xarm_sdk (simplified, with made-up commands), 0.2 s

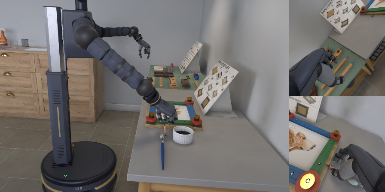R 444 -569 52, 8 32 -94, 97 -26 0, 21, tips 15 29 124, 23 65 125, 6 65 125, -10 40 66, -21 39 59. L 513 302 224, 1 0 -100, -82 57 -1, 28, tips 15 -17 125, 15 -77 126, 6 -43 74, -10 -40 66, -21 -39 60. Base. Camera 120 -1543 501, 20 93 -31, 98 -20 4
right.set_servo_cartesian([444.4, -569.2, 52.4, 180.0, -19.1, 75.1])
right.set_gripper_position(188)
right.move_thumb(15.2, 28.8, 124.2)
right.move_index(23.3, 64.9, 124.8)
right.move_middle(6.4, 65.3, 125.2)
right.move_ring(-10.2, 40.1, 65.6)
right.move_little(-20.8, 39.0, 59.3)
left.set_servo_cartesian([513.5, 301.8, 223.7, -179.7, 0.4, -124.8])
left.set_gripper_position(250)
left.move_thumb(15.1, -16.7, 124.6)
left.move_index(15.0, -76.5, 125.5)
left.move_middle(6.2, -43.4, 74.1)
left.move_ring(-9.6, -40.1, 65.7)
left.move_little(-21.4, -39.5, 59.9)
base.move(0.0, 0.0, 0.0)

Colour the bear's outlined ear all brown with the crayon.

right.set_servo_cartesian([443.8, -570.4, 37.3, 179.5, -19.4, 77.8])
right.set_gripper_position(191)
right.move_thumb(15.2, 28.7, 124.4)
right.move_index(23.3, 65.5, 124.8)
right.move_middle(6.4, 65.1, 125.1)
right.move_ring(-10.3, 40.1, 66.0)
right.move_little(-20.3, 39.0, 59.6)
left.set_servo_cartesian([513.6, 301.9, 223.6, -179.7, 0.4, -124.8])
left.move_thumb(14.9, -16.9, 124.6)
left.move_index(15.7, -76.8, 125.5)
left.move_middle(6.4, -43.4, 73.8)
left.move_ring(-9.6, -40.0, 65.7)
left.move_little(-21.2, -39.5, 60.0)
